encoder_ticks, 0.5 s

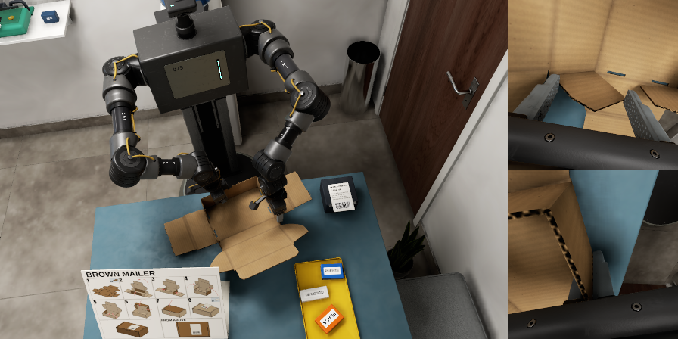R joints 89 10 -117 106 -54 -9 86, 431 -40 16, 0 17 -99, -99 -12 -2, 3. L joints 98 10 -121 81 -62 13 79, 569 127 77, -1 0 -100, -99 -12 1, 81. Torso joints 801. Base. Camera 1265 -56 1489, -53 10 -84, 29 95 -7
3055,2159,714,3253,1434,1943,3025,3,3163,2161,666,2973,1348,2197,2945,81,801,0,0,2048

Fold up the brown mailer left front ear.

3042,2156,708,3236,1441,1948,3011,0,3190,2192,694,3124,1334,2147,3050,66,800,0,0,2048
